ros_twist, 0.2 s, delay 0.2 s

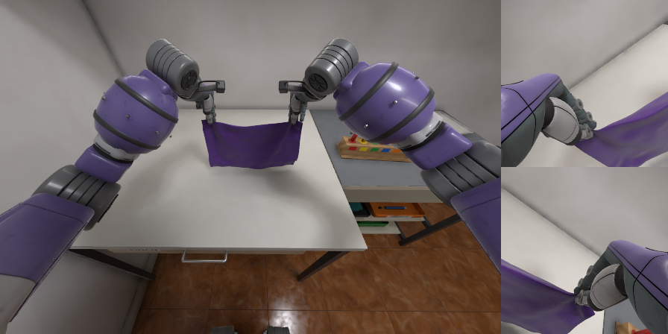R 621 -134 1032, 10 -1 -100, 100 -1 10, 0, tips 14 40 125, 22 49 125, 4 50 126, -13 47 122. L 623 127 1031, 10 0 -100, -100 0 -10, 0, tips 13 -39 125, 24 -47 125, 6 -50 125, -10 -43 55. Base. Head 0 49. Camera 158 0 1327, 66 0 -75, 0 -100 0

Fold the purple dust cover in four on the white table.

right_twist: {linear: {x: -0.082, y: -0.004, z: -0.059}, angular: {x: 0.00, y: -0.09, z: 0.01}}
right_gripper: {position: 0.000}
right_thumb: {thumb_x: 0.000, thumb_y: 0.000, thumb_z: 0.000}
right_index: {index_x: 0.000, index_y: 0.000, index_z: 0.000}
right_middle: {middle_x: 0.000, middle_y: 0.000, middle_z: 0.000}
right_ring: {ring_x: 0.000, ring_y: 0.000, ring_z: 0.000}
left_twist: {linear: {x: -0.081, y: 0.006, z: -0.058}, angular: {x: 0.00, y: -0.08, z: 0.00}}
left_gripper: {position: 0.000}
left_thumb: {thumb_x: 0.000, thumb_y: 0.000, thumb_z: 0.000}
left_index: {index_x: 0.000, index_y: 0.000, index_z: 0.000}
left_middle: {middle_x: 0.000, middle_y: 0.000, middle_z: 0.000}
left_ring: {ring_x: 0.000, ring_y: 0.000, ring_z: 0.000}
cmd_vel: {linear: {x: 0.000, y: 0.000}, angular: {z: 0.00}}
head: {pan: 0.00, tilt: 0.00}
